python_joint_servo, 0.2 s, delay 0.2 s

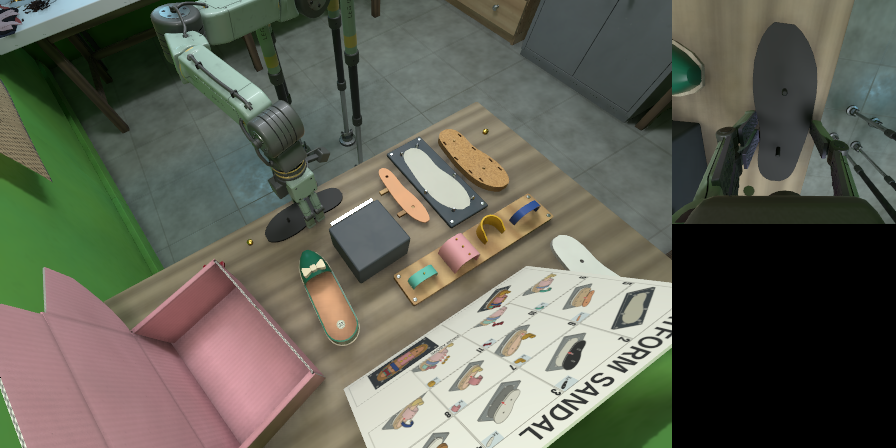R joints 60 101 -92 90 101 -88 96, 762 -137 817, 0 0 -100, -91 -41 0, 66. Torso joints 580. Base. Camera 1167 -94 1441, -48 2 -88, 24 97 -11
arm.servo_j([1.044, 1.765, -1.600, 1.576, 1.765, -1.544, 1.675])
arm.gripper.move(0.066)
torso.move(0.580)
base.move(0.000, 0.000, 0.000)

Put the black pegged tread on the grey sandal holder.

arm.servo_j([1.044, 1.771, -1.592, 1.577, 1.771, -1.551, 1.678])
arm.gripper.move(0.056)
